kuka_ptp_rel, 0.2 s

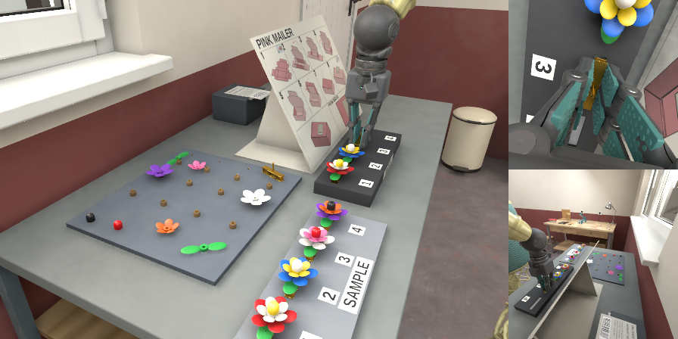R joints 161 39 5 139 -65 -43 -22, 483 -309 52, 0 1 -100, 95 -33 0, 12. Torso joints 525. Base. Camera 594 529 404, 13 -87 -48, -99 -16 1

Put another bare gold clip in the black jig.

PTP_REL {A1 -0.40, A2 -0.10, A3 -0.24, A4 0.05, A5 -0.50, A6 0.53, A7 0.26}
GRIP(9.0)
